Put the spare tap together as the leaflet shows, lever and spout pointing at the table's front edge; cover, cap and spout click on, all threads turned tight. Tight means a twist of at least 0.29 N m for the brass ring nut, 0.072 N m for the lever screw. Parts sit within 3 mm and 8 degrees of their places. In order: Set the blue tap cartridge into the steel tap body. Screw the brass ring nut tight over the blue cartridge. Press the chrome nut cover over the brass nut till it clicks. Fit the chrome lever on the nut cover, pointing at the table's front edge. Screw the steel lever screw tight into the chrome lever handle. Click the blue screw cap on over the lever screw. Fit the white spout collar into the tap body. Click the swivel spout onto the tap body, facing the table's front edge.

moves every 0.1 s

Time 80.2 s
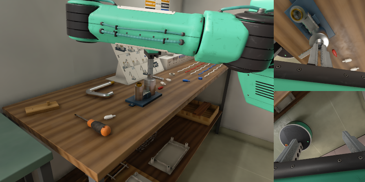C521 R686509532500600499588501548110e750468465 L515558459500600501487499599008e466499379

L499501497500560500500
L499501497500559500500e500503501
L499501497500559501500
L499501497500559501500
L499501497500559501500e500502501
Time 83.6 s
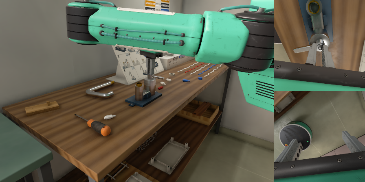C521 R686509531500600499588501548110e749468465 L515558459501600500435501576014e466501379

L500500498499440500500
L500500498499440499500
L500500499500440499500e500498500
L499500499500441500500
L500500498499440500500
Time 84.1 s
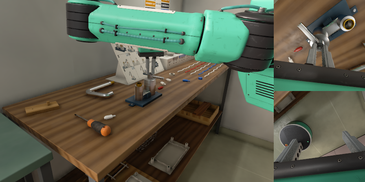C521 R686509531500600499588501548110e750468465 L515558459500600500403501476014e466499379

L500500498499440499500e501498502
L500500499500440499500
L500500499500440500500
L500500498499440500500e501496502
L500500498499440499500
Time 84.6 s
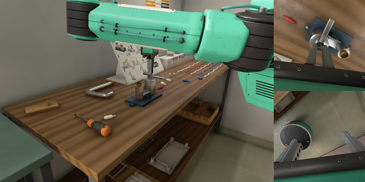C521 R686509531500600499588501548110e750468465 L515558459500600500478500403014e467497380

L500500498499440499500
L499500499500440499500e501496501
L499500499500449500500
L500500498500472500500
L500500498500491500486
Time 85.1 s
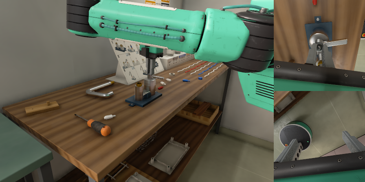C521 R686509531500600499588501548110e749468465 L515558459500600500562500421014e467496379

hold
hold
hold
L501500498500510500500
L501500498500533500500
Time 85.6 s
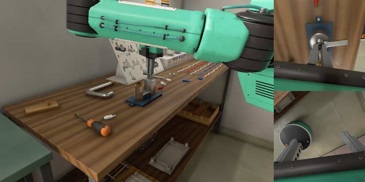C521 R686509531500600499588501548110e750468465 L515558459500600501561501420008e467496379

L501500498500552500500
L501500498500560500500e500501501
L501500497500562500500
L501500497500562501500
L501500497501561501500
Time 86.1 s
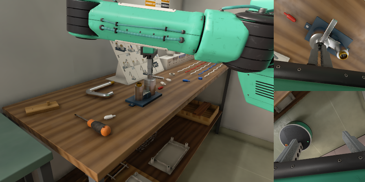C521 R686509532500600499588501548110e750468465 L515558459500600500463500407008e467497380

L501500497500562500500
L501500497500562500500e500502501
L501500497500561500500
L501500497500561500500
L500500497500562500500e500503501
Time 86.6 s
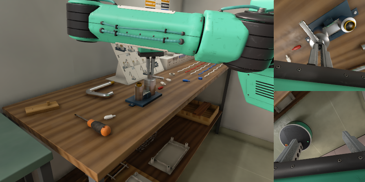C521 R686509532500600499588501548110e750468465 L515558459500600500400500491008e466499380

L500500497500562500500
L500500497500562500500
L500500497501562500500e500503500
L500500497501562500500
L500500497500561501500
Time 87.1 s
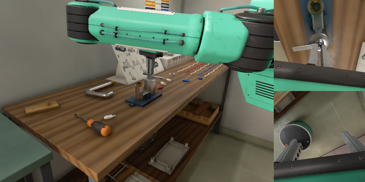C521 R686509531500600499588501548110e750468465 L515558459501600501448500585008e466500379

L500500497500561501500
L500500497500562500500e500502501
L500500497500562500500
L500500497500561500500
L500500497500561500500e499502499
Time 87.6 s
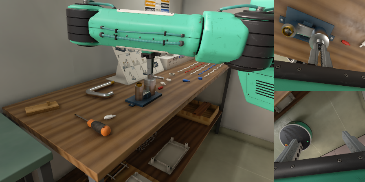C521 R686509531500600499588501548110e750468465 L515558459500600500543500590008e466502380

L500500498501562500500
L500500498501562500500
L500500498500562501500e500501501
L500500498500561501500
L500500498500552500500
